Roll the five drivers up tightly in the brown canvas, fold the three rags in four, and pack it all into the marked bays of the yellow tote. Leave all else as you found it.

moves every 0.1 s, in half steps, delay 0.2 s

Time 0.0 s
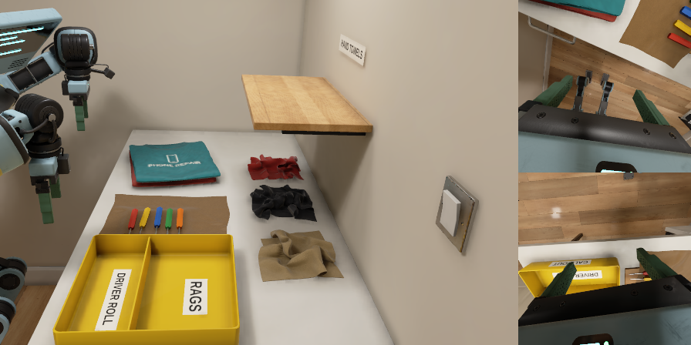C523 R393628480501600499476501597110e344603428 L377611578500600499525499403110e346574647

hold
B502498499
B508493495
B516486490
B524478486
B530472483
B534469480
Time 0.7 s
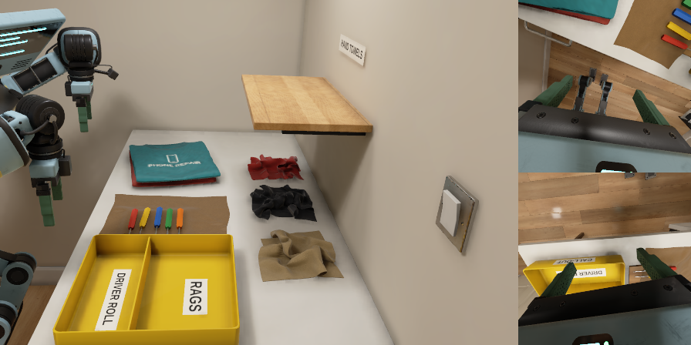C523 R396628475501600499478501597110e346602424 L382611574500600499523499403110e351574644

B536466478
B537466478
B535467479
B533470481
B528475484
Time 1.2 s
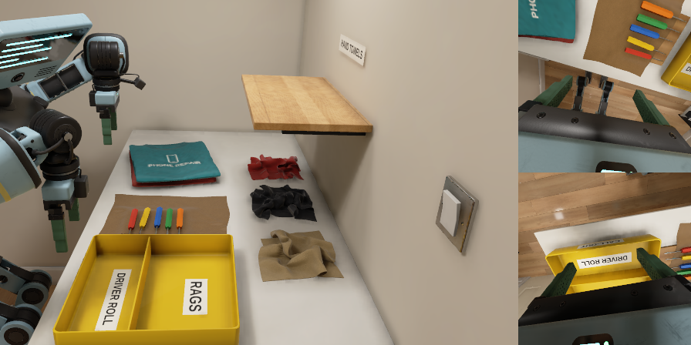C523 R412628452501600499485501599110e357603407 L406611552500600499515499401110e379574626

B522481487
B514487491
B506494496
hold
hold
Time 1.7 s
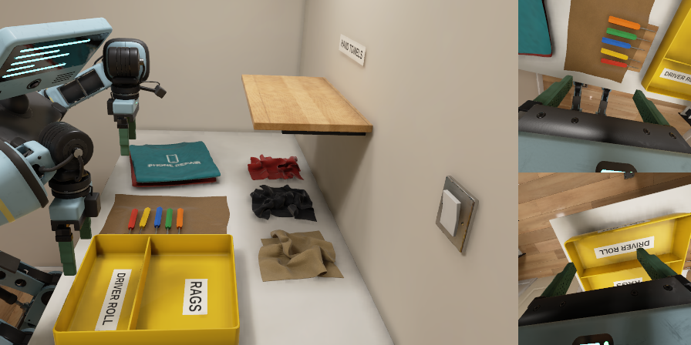C523 R422629437500600500490500600110e365603393 L421611537500600499510499401110e399574611

hold
hold
hold
hold
hold
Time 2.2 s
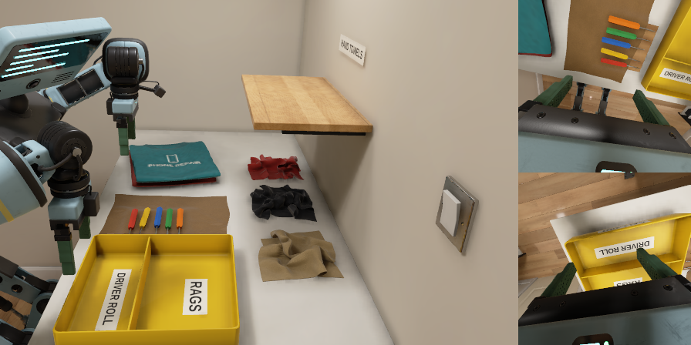C523 R421629437500600499490501600110e365603393 L420611537500600499510499401110e399574610

L504504498500506500500
L511508496500514500497
L518512495500522500500
L521516494500530500500
L522520493500532500500
L522522493500532500496
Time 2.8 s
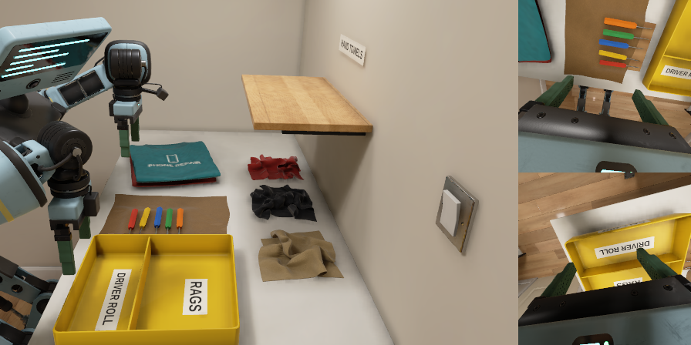C523 R421628437500600499490501600110e365603393 L422613537500600499501499400107e400575609

L522522493500532500500
L521522494500532500500
L521524494500532500500
L521526494500532500496e508514488
L521526494500532500500
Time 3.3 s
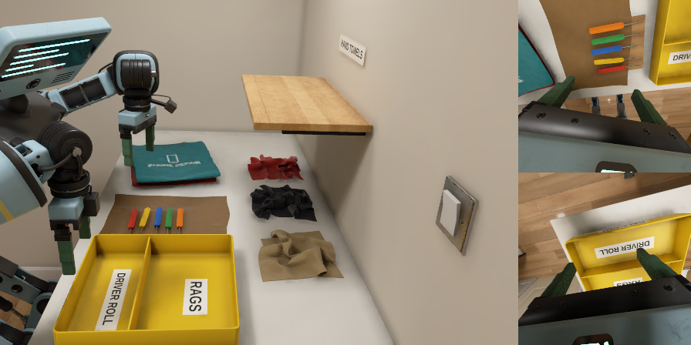C523 R421628437500600499490501600110e365602393 L428618535500600499471499404103e404581607

L519528493500532500500
L519530493500532500500
L518530495501532498495
L518528495501530498500
L518530495500530500500
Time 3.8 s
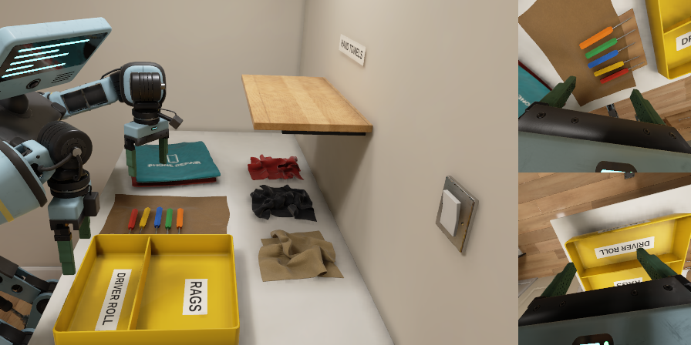C523 R421628437500600499490501600110e365603393 L434626534499600499443499418099e406587604

L518532495500532500500
L517532496500532500496
L517532496500532500500e503514497
L517534496500532500500
L515536495500532500500
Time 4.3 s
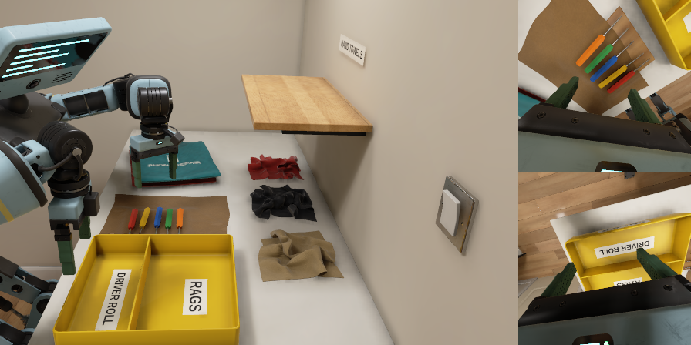C523 R421628437500600499490501600110e365603393 L439634532500600500421500438090e408593602

L515538495500530500497
L515540495500530500500
L514542496500532500500
L513544498500532500500
L513542498500530500497
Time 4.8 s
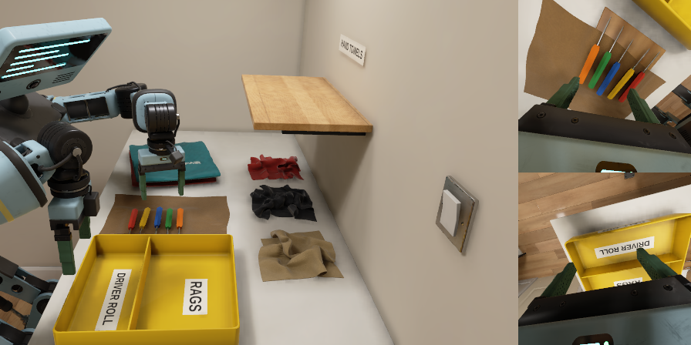C523 R421628437500600499490501600110e365603393 L443644531500600500407500464087e409598600

L511534496498524499500
L508526497498518499500
L503514500500510500500
hold
hold
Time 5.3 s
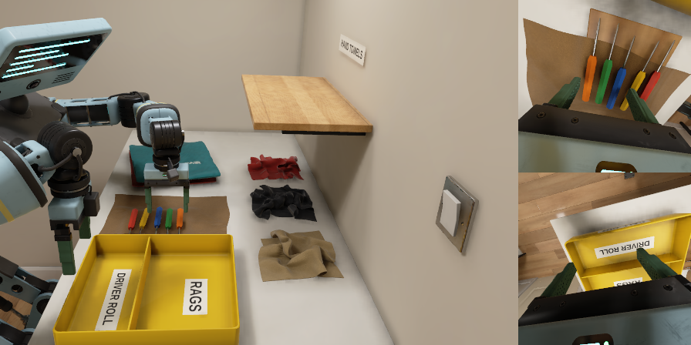C523 R421628437500600499490501600110e365603393 L446654530500600500401500488084e410605599

L500500500
L501504498
L503510500
L503512500
L503510500
L501510498
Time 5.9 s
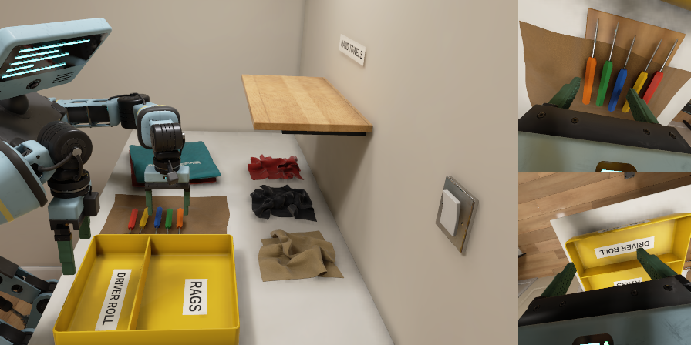C523 R421628437500600499490501600110e365603393 L446656530500600500401500490084e410606598

L500512500e500500500
L500512500
L502510501
L500512500
L500512500
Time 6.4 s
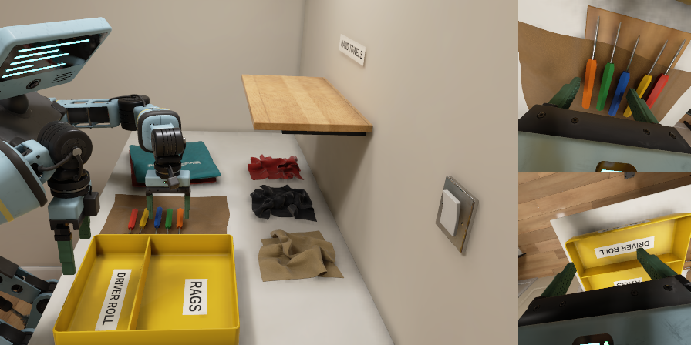C523 R421628437500600499490501600110e365603393 L447659530500600500401500490084e410606598

L500512500
L500512500
L500508500
hold
hold
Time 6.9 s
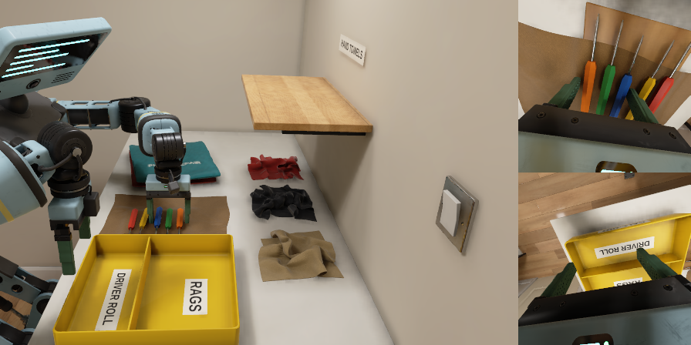C523 R421628437500600499490501600110e365603393 L447662530500600500401500490084e410608598

L500500500500500500497
hold
L500500500500500500497
hold
hold
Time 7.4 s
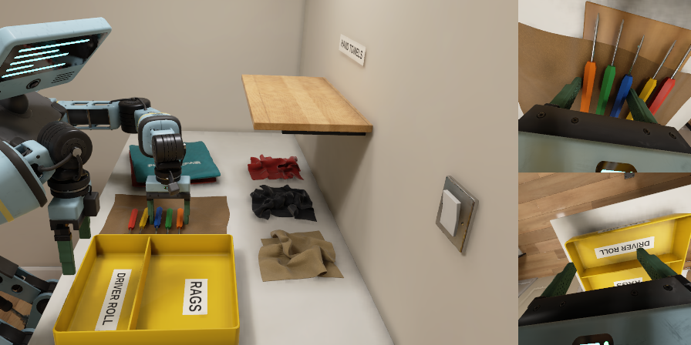C523 R421628437500600499490501600110e365603393 L447663530500600500401500490078e410609598

hold
L500500500500500500497
hold
L500500500500500500497
hold
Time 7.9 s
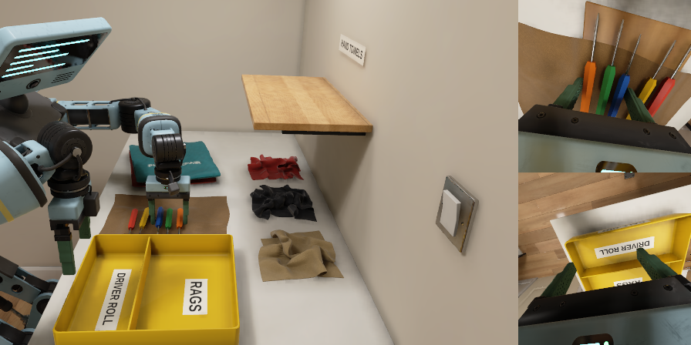C523 R421628437500600499490501600110e365603393 L447663530500600500401500490075e410609598

hold
hold
L500500500500500500497
hold
L500500500500500500497
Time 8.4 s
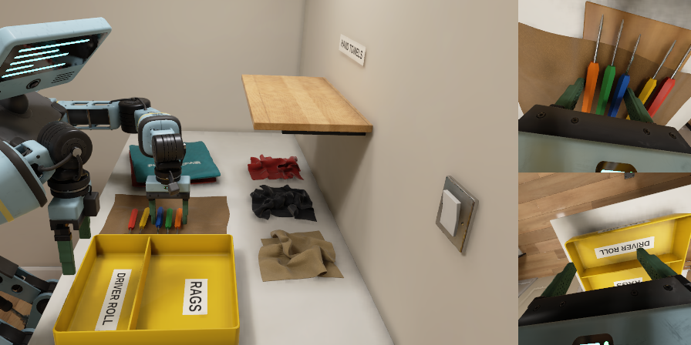C523 R421628437500600499490501600110e365603393 L447663530500600500401500490069e410609598

hold
L500500500500500500497
hold
L500500500500500500497
hold
